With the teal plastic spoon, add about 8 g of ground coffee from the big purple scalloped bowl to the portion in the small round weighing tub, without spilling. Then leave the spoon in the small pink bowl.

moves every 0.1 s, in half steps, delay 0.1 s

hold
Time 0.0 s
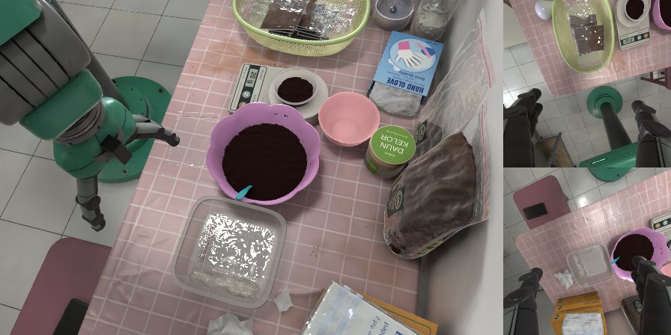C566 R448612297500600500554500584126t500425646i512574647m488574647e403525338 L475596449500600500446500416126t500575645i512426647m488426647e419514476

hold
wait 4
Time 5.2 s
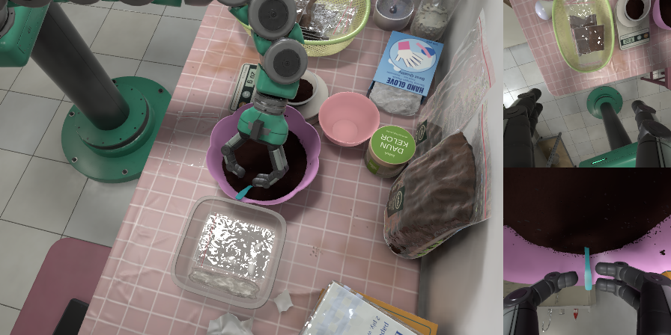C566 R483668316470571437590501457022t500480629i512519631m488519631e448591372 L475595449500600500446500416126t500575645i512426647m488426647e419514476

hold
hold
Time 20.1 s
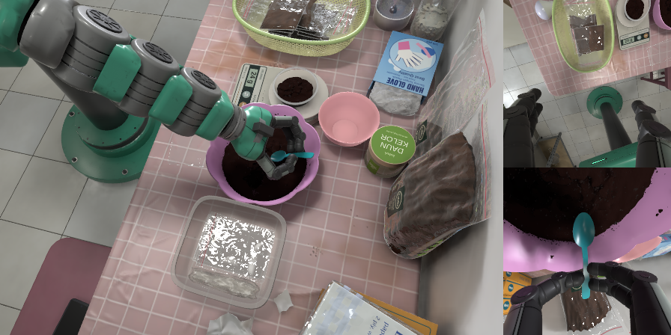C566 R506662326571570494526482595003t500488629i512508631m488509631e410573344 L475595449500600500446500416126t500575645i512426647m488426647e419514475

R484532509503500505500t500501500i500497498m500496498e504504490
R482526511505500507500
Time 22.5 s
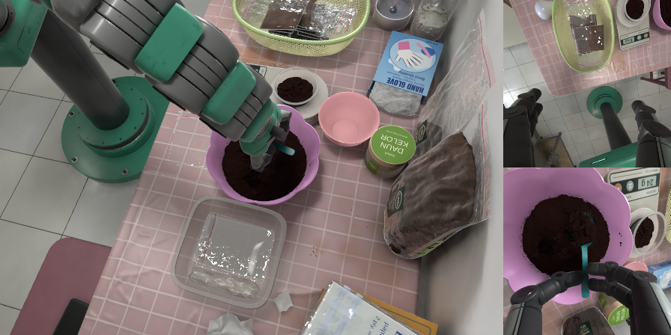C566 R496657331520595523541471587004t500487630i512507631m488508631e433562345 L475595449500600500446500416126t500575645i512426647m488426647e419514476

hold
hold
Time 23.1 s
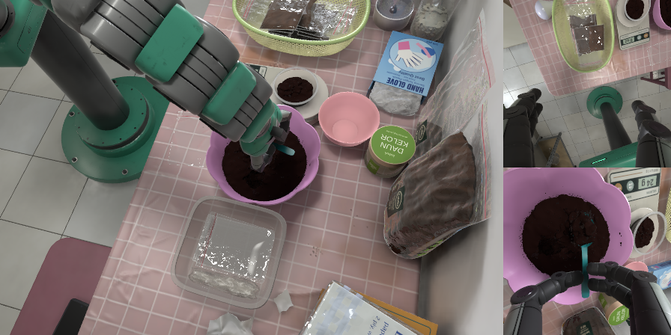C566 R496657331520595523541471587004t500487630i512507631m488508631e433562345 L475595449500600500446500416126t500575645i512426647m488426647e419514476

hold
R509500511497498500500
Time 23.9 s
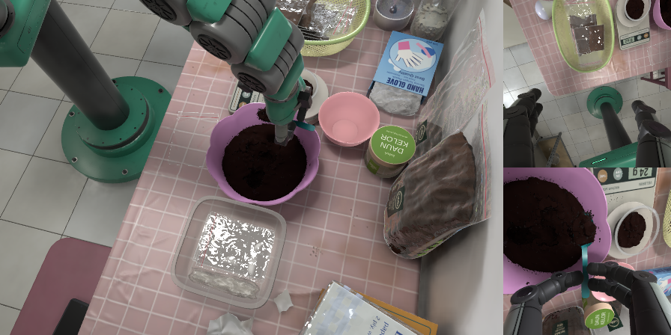C566 R509656346517598512534483592004t500487630i512507631m488508631e444562361 L475595449500600500446500416126t500575645i512426647m488426647e419514475

R555498570484490499500
R551498566486490498500
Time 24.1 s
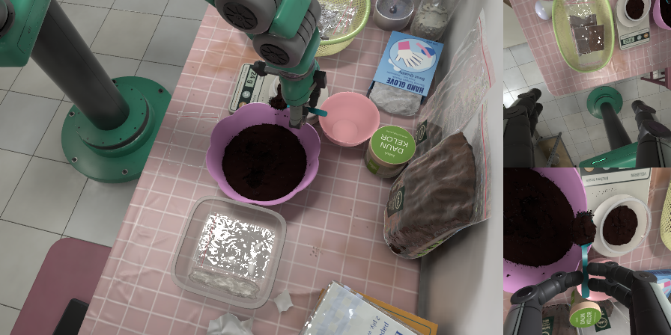C566 R515656353517598507531489594004t500487630i512507631m488508631e448563369 L475595449500600500446500416126t500575645i512426647m488426647e419514475

R543498560485492492500
R534494552485492484500
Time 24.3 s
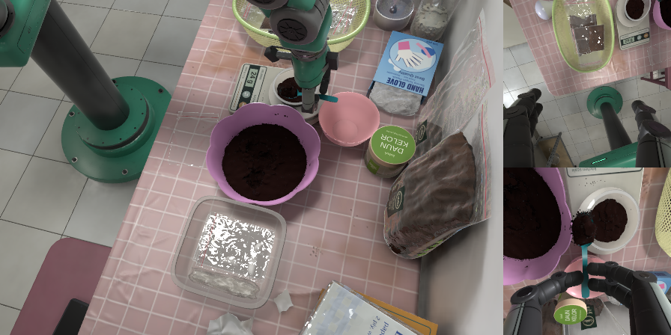C566 R520656360518598502528493596004t500487630i512507631m488508631e451563375 L475595449500600500446500416126t500575645i512426647m488426647e419514475

R519492541487494475500t500503498i500498499
R506490535488494468500
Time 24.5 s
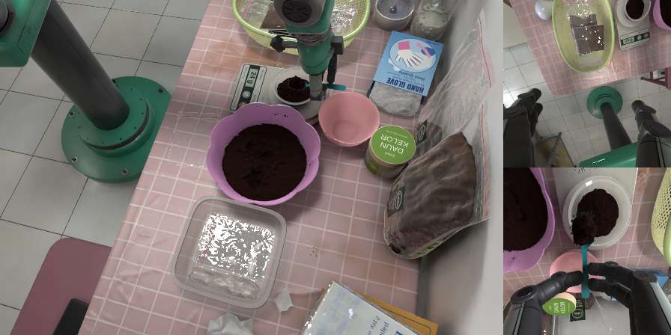C566 R523655364527596497525496597004t500487630i512507631m488508631e449559380 L475595449500600500446500416126t500575645i512426647m488426647e419514475

R497492530489494464500
R494490524489496464500
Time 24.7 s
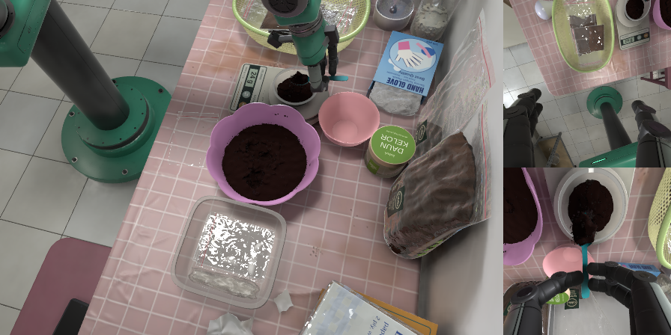C566 R523654368539592494522497597004t500487630i512508631m488508631e444555383 L475595449500600500446500416126t500575645i512426647m488426647e419514475

R490492518489496464500
R488488513489498461500
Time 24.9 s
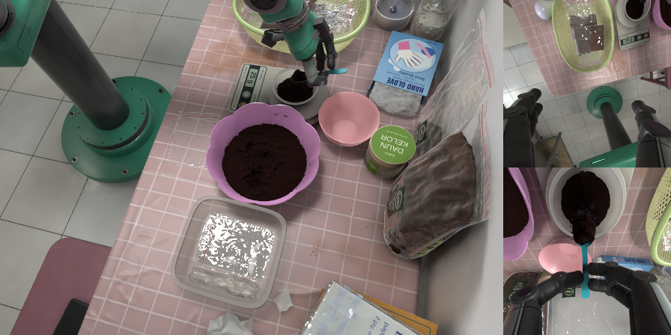C566 R523652369551585491520498598004t500487630i512508631m488508631e440552385 L475595449500600500446500416126t500575645i512426647m488426647e419514476

R486490509491498462500
R483490507491498462500
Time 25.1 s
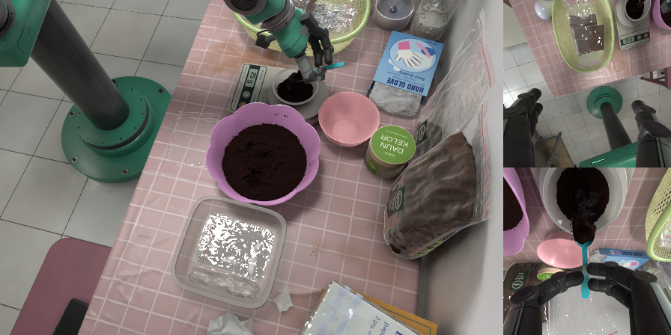C566 R522651370563577488520499598004t500487630i512508631m488508631e436551387 L475595449500600500446500416126t500575645i512426647m488426647e419514476

R482494505491500462500e476514533
R480498504491500462500
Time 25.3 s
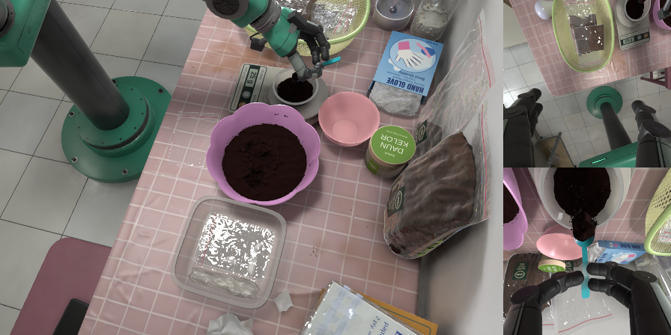C566 R520650371573567485520500598004t500487630i512508631m488508631e433552390 L475595449500600500446500416126t500575645i512426647m488426647e419514475

R480496504491500462500
R483494504491500462500
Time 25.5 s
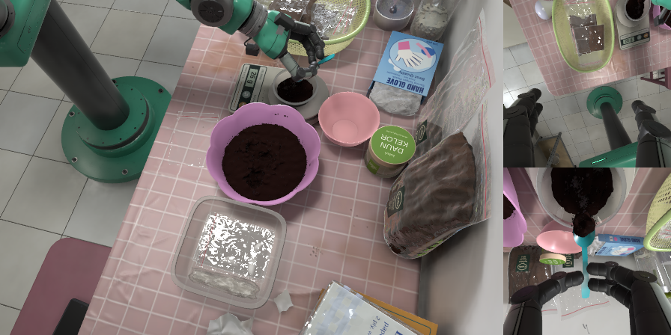C566 R518649371581556483520501598004t500487630i512508631m488508631e431556394 L475595449500600500446500416126t500575645i512426647m488426647e419514476

R483498504491500468500
R488498505491500474500
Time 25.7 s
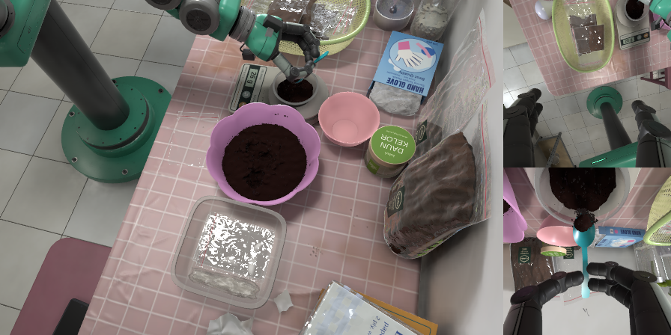C566 R517648372587545482520502598004t500487630i512508631m488508631e431560397 L475595449500600500446500416126t500575645i512426647m488426647e419514475

R490502502495500482500
R496502502498500490500
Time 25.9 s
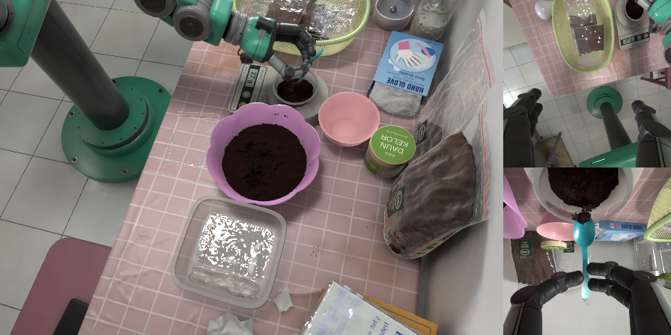C566 R515648372590538481520502598004t500487630i512508631m488508631e431563398 L475595449500600500446500416126t500575645i512426647m488426647e419514475

hold
hold
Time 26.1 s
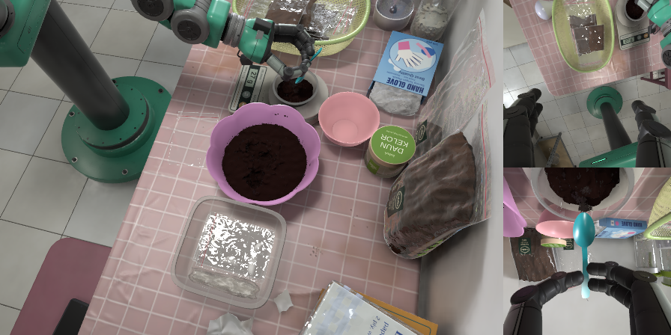C566 R515648372591537481520502598004t500487630i512508631m488508631e431564398 L475595449500600500446500416126t500575645i512426647m488426647e419514476

hold
hold
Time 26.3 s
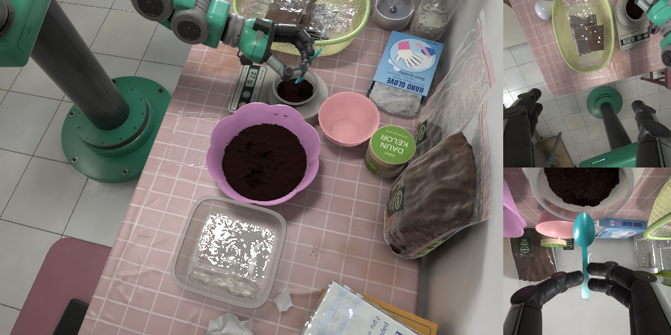C566 R515648372591537481520502598004t500487630i512508631m488508631e431564398 L475595449500600500446500416126t500575645i512426647m488426647e419514476

R500500500m500499500
hold
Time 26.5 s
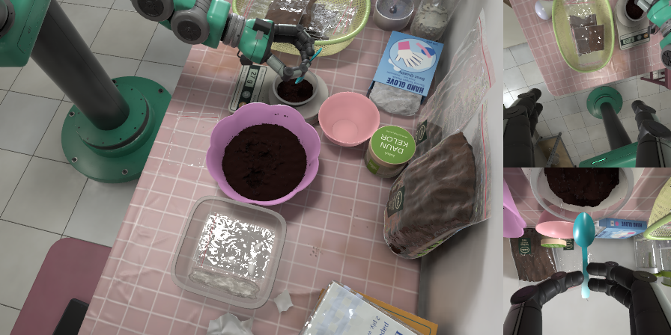C566 R515648372591537481520502598004t500487630i512508631m488508631e431564398 L475595449500600500446500416126t500575645i512426647m488426647e419514476

R500498494500500503500
R499492486503502508500
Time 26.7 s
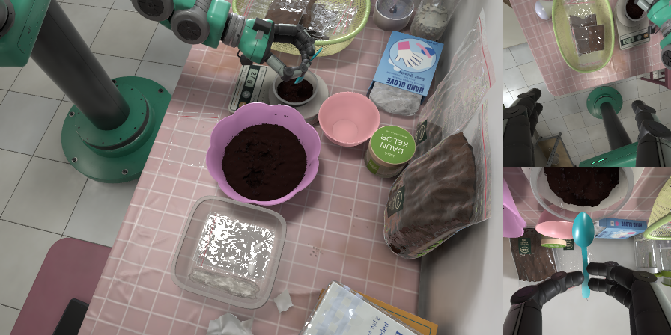C566 R515648372591538481520502598003t500488629i512508631m488508631e431563398 L475595449500600500446500416126t500575645i512426647m488426647e419514476

R498484472507504517500
R500474457508506524500
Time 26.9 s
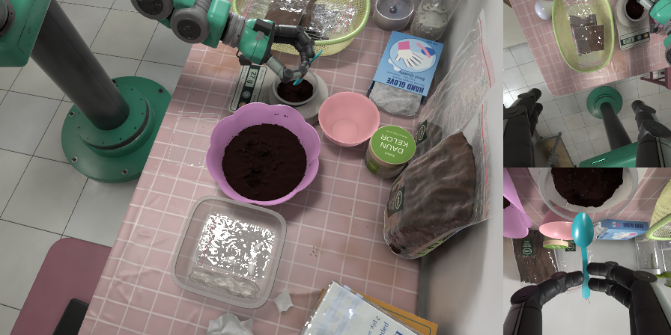C566 R515647369588543480521501598003t500488629i512508631m488508632e430560395 L475595449500600500446500416126t500575645i512426647m488426647e419514476

R495472442510508528500
R487478430510508528500
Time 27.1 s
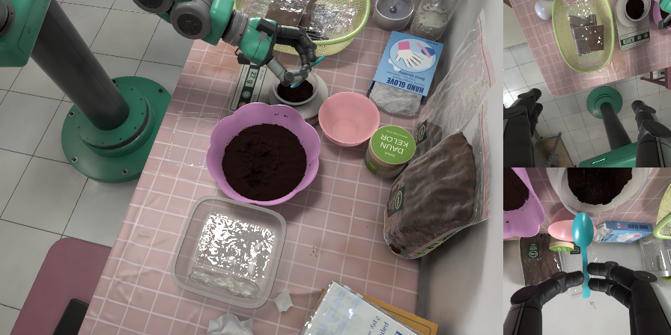C566 R514644363583552480524500597003t500488629i512508631m488508632e428553390 L475595449500600500446500416126t500575645i512426647m488426647e419514476

R478490416508510524500
R473498404505512518500
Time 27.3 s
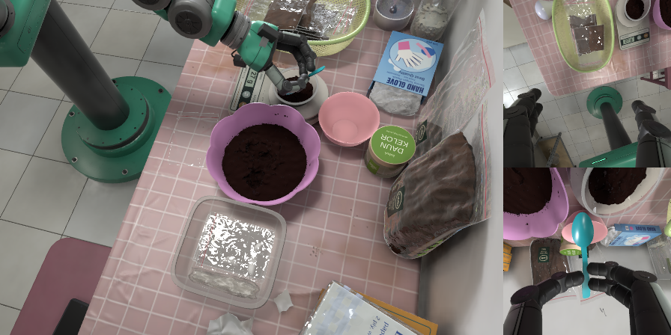C566 R512643354577560479527499596003t500488629i512508631m488508632e426549382 L475595449500600500446500416126t500575645i512426647m488426647e419514476

R467504398505514515500
R464506399505514512500
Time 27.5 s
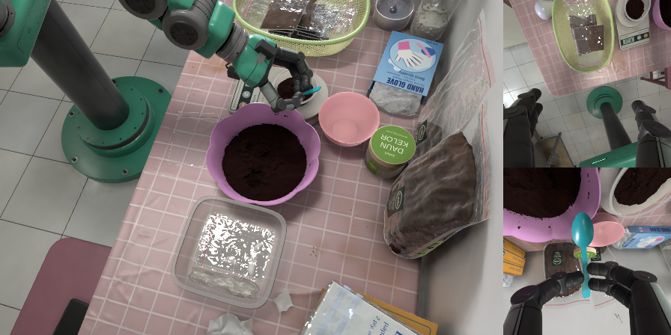C566 R508644343573564476532499595003t500488629i512508631m488508632e423547374 L475595449500600500446500416126t500575645i512426647m488426647e419514476

R466510400505514512500
R470514404503514511500
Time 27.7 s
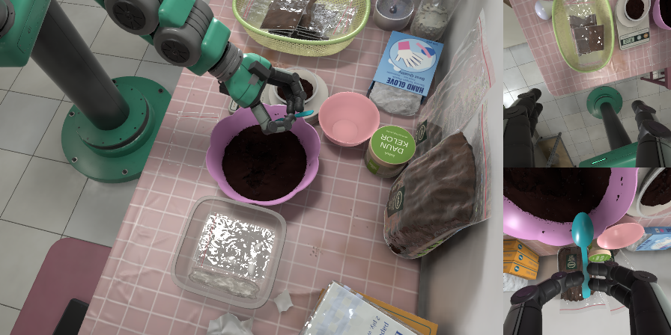C566 R505645333569568474537498593003t500488629i512508631m488508632e421547366 L475595449500600500446500416126t500575645i512426647m488426647e419514476

R474528421503512508500m500498498
R484546446502508504500
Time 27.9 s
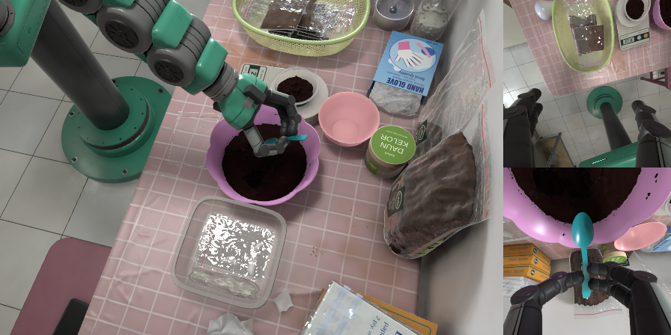C566 R502647324565571472541498591003t500488629i512508631m488508631e420549359 L475595449500600500446500416126t500575645i512426647m488426647e419514476

R492558466
R498566485
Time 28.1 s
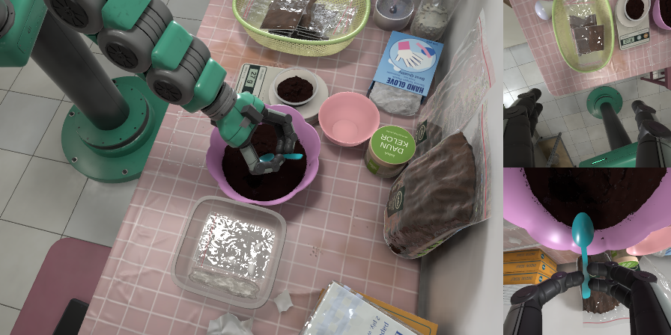C566 R500654320564571472542498591003t500488629i512508631m488508631e422553356 L475595449500600500446500416126t500575645i512426647m488426647e419514476

R496562499500502500500
R489548506500502503500
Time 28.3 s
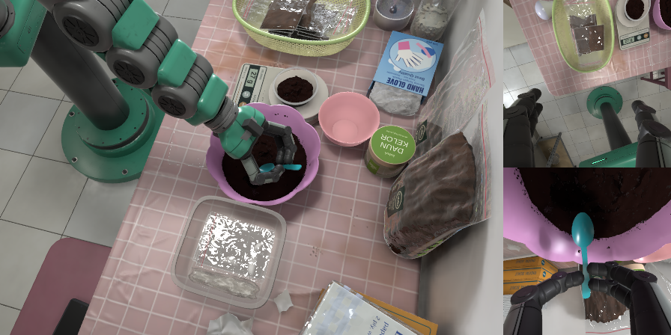C566 R500661319564571471543498590003t500488629i512508631m488508631e424559355 L475596449500600500446500416126t500575645i512426647m488426647e419514476

R484532509502500504500
R482526511502500504500
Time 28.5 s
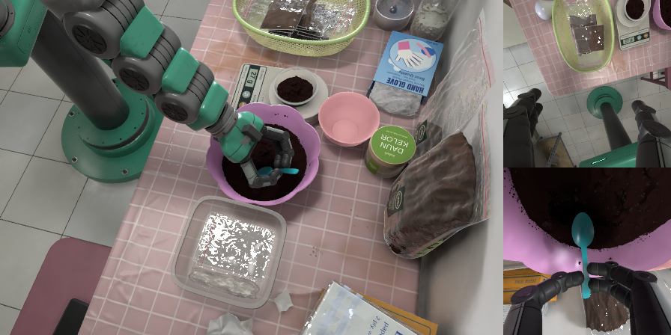C566 R498664320563572472543498590003t500488629i512508631m488508631e425560356 L475595449500600500446500416126t500575645i512426647m488426647e419514476

R482522511503500505500
R482516511505500507500
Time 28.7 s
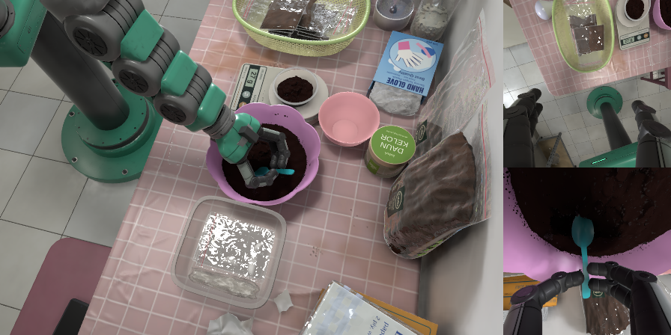C566 R497667321562574472543498590003t500488629i512508631m488508631e425561356 L475595449500600500446500416126t500575645i512426647m488426647e419514475

R484510509506500508500
R484506509505500510500
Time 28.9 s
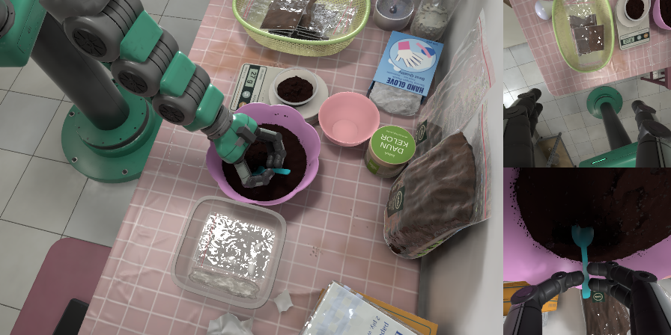C566 R495668322560576474543498590003t500488629i512508631m488508631e424561355 L475595449500600500446500416126t500575645i512426647m488426647e419514476

R485502508505500510500
R488494508503500508500
